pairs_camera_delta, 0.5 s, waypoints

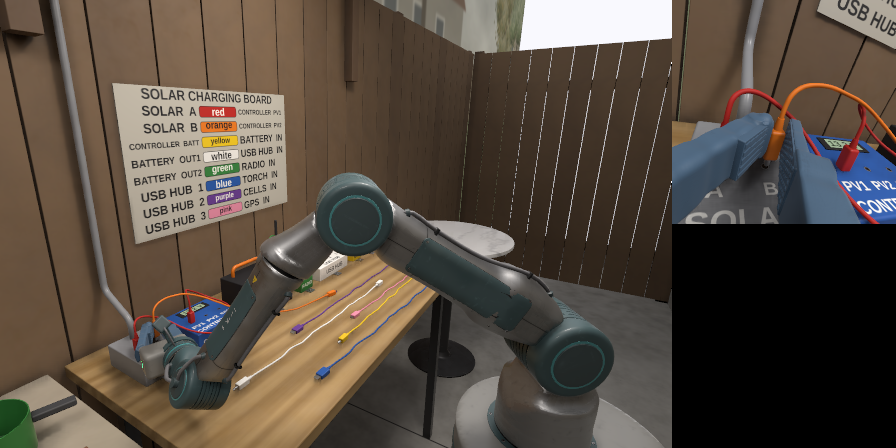R -376 218 815, -62 -18 76, 78 -17 60, 12. Base. Camera 513, 0 -96 -27

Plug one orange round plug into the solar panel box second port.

position x=+0 y=+16 z=+4 grip=-11 | base forward=+0 left=+0 turn_left=+0.0
